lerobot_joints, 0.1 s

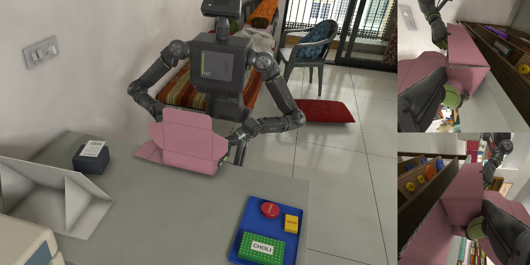R joints 22 43 -44 115 38 -30 -54, 492 -89 818, 82 8 -57, -2 99 12, 0, tips 13 44 121, 17 55 125, 7 45 63, -10 43 56, -22 42 51. L joints 17 39 -30 113 54 -44 -68, 499 130 816, 74 -5 -68, -2 100 -9, 4, tips 14 -37 124, 20 -55 124, 4 -58 124, -12 -59 121, -27 -61 109. Torso joints 367. Base. Camera 1591 382 1703, -80 -25 -55, -31 95 3
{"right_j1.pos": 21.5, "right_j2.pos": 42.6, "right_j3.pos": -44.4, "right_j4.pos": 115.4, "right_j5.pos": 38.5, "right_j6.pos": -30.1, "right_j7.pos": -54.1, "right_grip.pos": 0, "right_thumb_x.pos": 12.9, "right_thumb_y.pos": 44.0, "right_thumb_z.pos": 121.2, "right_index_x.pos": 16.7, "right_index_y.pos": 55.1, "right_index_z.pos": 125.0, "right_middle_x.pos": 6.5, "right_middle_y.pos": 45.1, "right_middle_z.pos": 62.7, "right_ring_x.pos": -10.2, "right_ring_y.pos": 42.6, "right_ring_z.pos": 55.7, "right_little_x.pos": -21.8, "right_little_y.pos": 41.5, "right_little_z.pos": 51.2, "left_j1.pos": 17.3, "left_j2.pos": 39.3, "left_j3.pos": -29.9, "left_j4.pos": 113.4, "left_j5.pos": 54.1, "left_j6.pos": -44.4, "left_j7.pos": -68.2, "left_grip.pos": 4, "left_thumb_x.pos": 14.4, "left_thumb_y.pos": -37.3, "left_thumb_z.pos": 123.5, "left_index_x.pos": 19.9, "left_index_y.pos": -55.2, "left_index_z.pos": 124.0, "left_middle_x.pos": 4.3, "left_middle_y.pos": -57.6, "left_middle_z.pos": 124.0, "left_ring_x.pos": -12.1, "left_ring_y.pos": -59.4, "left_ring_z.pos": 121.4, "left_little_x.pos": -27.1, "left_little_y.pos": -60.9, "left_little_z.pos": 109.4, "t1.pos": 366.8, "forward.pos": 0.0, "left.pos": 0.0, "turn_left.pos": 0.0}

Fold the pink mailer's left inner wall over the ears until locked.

{"right_j1.pos": 21.8, "right_j2.pos": 42.5, "right_j3.pos": -44.7, "right_j4.pos": 114.8, "right_j5.pos": 38.7, "right_j6.pos": -30.3, "right_j7.pos": -54.3, "right_grip.pos": 0, "right_thumb_x.pos": 17.4, "right_thumb_y.pos": 69.7, "right_thumb_z.pos": 107.4, "right_index_x.pos": 22.5, "right_index_y.pos": 23.2, "right_index_z.pos": 106.4, "right_middle_x.pos": 6.5, "right_middle_y.pos": 45.0, "right_middle_z.pos": 62.6, "right_ring_x.pos": -10.5, "right_ring_y.pos": 42.1, "right_ring_z.pos": 56.2, "right_little_x.pos": -21.3, "right_little_y.pos": 41.3, "right_little_z.pos": 51.4, "left_j1.pos": 17.0, "left_j2.pos": 39.6, "left_j3.pos": -29.9, "left_j4.pos": 113.4, "left_j5.pos": 55.1, "left_j6.pos": -43.4, "left_j7.pos": -69.2, "left_grip.pos": 0, "left_thumb_x.pos": 19.3, "left_thumb_y.pos": -69.9, "left_thumb_z.pos": 107.3, "left_index_x.pos": 20.1, "left_index_y.pos": -43.1, "left_index_z.pos": 118.0, "left_middle_x.pos": 4.4, "left_middle_y.pos": -51.9, "left_middle_z.pos": 121.6, "left_ring_x.pos": -12.1, "left_ring_y.pos": -55.5, "left_ring_z.pos": 119.4, "left_little_x.pos": -27.1, "left_little_y.pos": -57.9, "left_little_z.pos": 108.4, "t1.pos": 366.9, "forward.pos": 0.0, "left.pos": 0.0, "turn_left.pos": 0.0}
